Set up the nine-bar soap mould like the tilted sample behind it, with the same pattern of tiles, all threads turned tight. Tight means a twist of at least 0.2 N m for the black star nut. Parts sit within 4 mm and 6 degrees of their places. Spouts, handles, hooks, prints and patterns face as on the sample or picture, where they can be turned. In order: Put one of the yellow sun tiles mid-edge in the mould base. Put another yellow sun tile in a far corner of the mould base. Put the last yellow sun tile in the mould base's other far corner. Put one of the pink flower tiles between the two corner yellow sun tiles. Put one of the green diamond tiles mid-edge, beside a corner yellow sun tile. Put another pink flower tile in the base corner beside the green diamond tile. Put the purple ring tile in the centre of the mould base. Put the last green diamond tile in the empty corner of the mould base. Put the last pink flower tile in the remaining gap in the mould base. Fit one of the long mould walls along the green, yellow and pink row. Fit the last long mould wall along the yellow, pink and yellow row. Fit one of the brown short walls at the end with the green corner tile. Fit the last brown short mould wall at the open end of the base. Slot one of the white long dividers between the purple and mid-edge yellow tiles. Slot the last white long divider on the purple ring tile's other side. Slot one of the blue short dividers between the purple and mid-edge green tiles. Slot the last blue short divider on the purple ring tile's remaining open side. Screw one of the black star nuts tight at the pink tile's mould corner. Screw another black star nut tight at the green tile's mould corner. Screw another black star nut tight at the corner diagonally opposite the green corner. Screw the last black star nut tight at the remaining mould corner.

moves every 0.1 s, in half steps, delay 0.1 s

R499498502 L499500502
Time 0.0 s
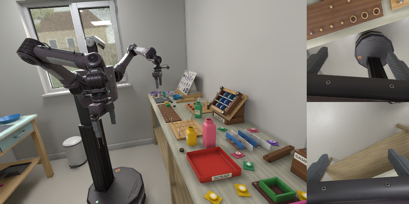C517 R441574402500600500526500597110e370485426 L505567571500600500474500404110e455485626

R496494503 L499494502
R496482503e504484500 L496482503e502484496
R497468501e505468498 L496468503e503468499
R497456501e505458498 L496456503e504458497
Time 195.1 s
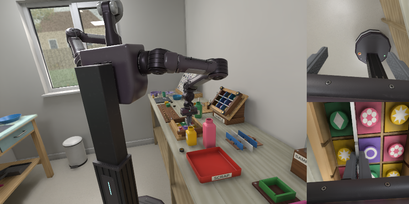C517 R552629506501600500401501487003e577526444 L432540569500600500591500459110e370459527

R498506499
R503506499
R504506500
R503506499
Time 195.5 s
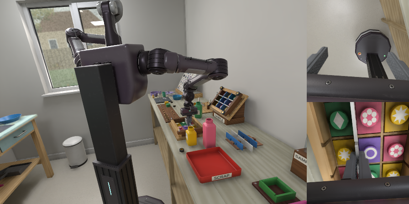C517 R552629506500600500401500486003e577526445 L432539569500600500591500459110e370459528

R498506499
R496506498
hold
hold
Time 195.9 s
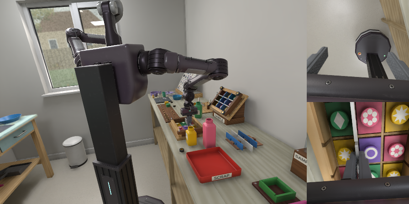C517 R553629506500600500401500486003e577526444 L432539569500600500591500459110e370459528

R496502498499500502516
R496500498
hold
hold
hold
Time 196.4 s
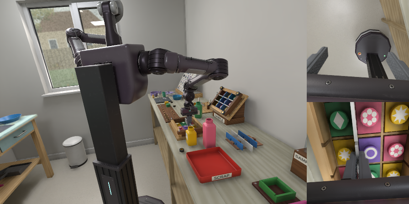C517 R552629506500600500401500487006e577526444 L433539569500600500591500459110e370459527

R498498499
hold
hold
hold
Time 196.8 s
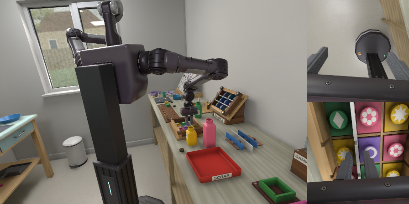C517 R552629506499600500401499486019e577526445 L432539569500600500591500459110e370459527

hold
hold
R501500498
hold
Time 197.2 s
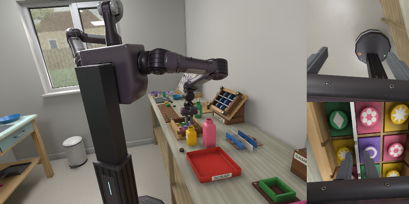C517 R552629506499600500401499486019e577526445 L432539569500600500591500459110e370459527

R500498496
hold
hold
R498478499
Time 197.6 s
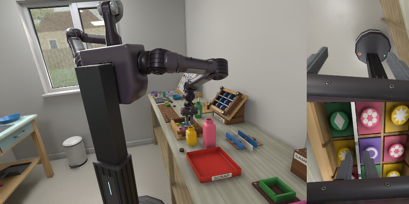C517 R553629506499600500401499486019e577526444 L432539569500600500591500459110e370459527

R499456497
R510440489
R523436476
R548446453
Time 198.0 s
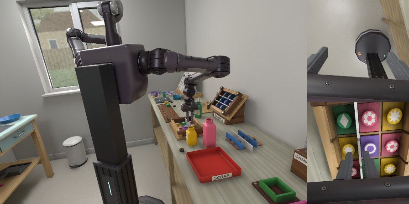C517 R554619504500600500401500486019e578523441 L432540569500600500591500459110e370459527

R571464430
R584478421500502500500
R588490419
R588498419
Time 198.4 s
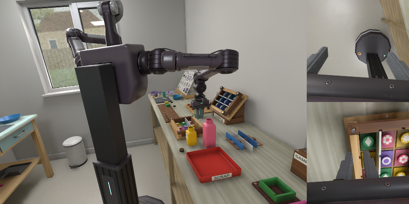C517 R570612490500600500401500487019e578516424 L433539569500600500591500459110e370459527

R588498419500502500500
R586498418
R586498418501502498500
R586500418
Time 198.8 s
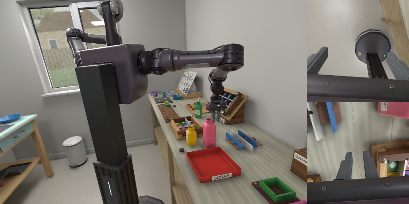C517 R590612472499600500401499488019e574511408 L433539569500600500591500459110e370459527

R586500418
R580502424
R571504435498502499500e496504491 Le507500504
R549508451
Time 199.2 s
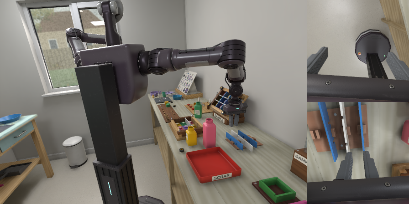C517 R609613455500600500401500489019e571508401 L433539569500600500591500459110e370459528

R530508470
R511506483
R500500496501500498500
hold
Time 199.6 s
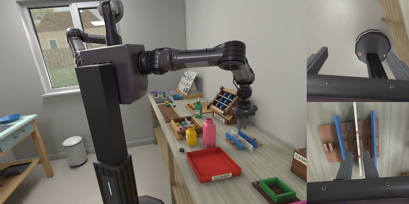C517 R615615449500600500401500489019e571509401 L433539569500600500591500459110e370459528

hold
hold
hold
R497498501
hold
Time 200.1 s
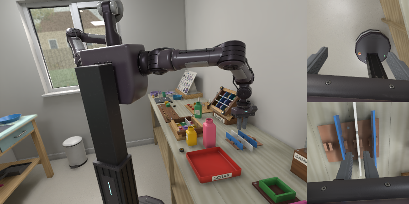C517 R615615449500600500401500489019e571509401 L433539569500600500591500459110e370459528

hold
hold
R497518496
R497540496
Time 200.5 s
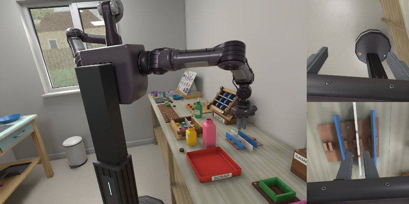C517 R615615449500600500401500489019e571509401 L433539569500600500591500459110e370459528

R497558496
R498566499
R496556498
R496536498
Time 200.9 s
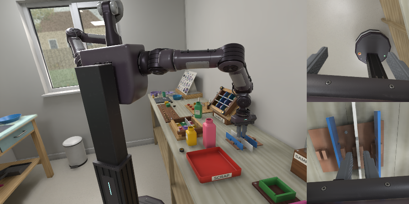C517 R615628449500600500401500489019e573511406 L433539569500600500591500459110e370459528

R496516498
hold
hold
hold
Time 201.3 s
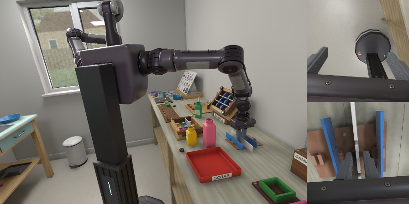C517 R615632449500600500401500489019e574513409 L433539569500600500591500459110e370459527

R498498499500500500481
hold
hold
hold
hold
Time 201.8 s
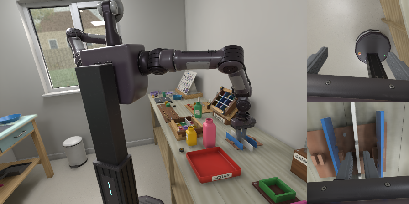C517 R615632449500600500401500489012e574513409 L433539569500600500591500459110e370459528

hold
hold
hold
R498478499
R496454503
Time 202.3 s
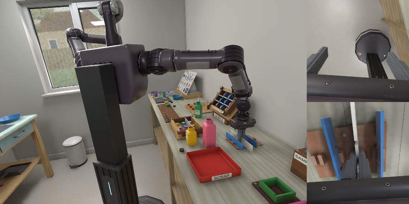C517 R615632449500600500401500489003e574513409 L433539569500600500591500459110e370459527

R488430519
R477418538
R461426565
R446448585
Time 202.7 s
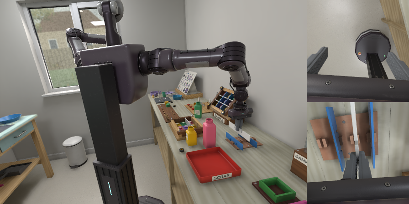C517 R612616455500600500401500490003e572510404 L433539569500600500591500459110e370459527

R435470595
R428484596
R420492589500498500500
R412496583
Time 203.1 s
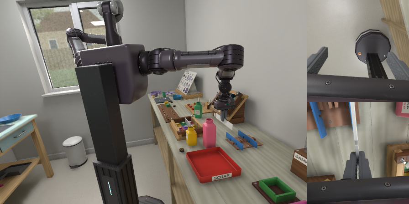C517 R597611476500600500401500489003e575511410 L433540569500600500591500459110e370459528

R404498575
R399500568500498500500e513512563
R395498562e511508563
R394498556502498501500
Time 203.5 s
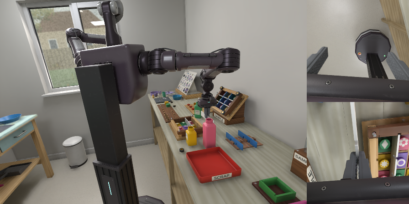C517 R576611492501600500401501488003e578515421 L433539569500600500591500459110e370459527

R387502547
R386504537
R393510527
R405518520
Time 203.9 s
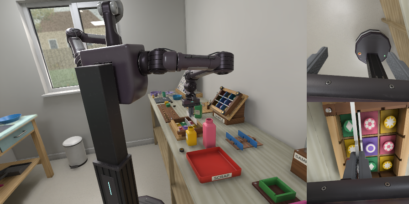C517 R552612502500600500401500487003e579518435 L433540569500600500591500459110e370459527

R436524513500498500500
R464526504
R487516498
R497504496
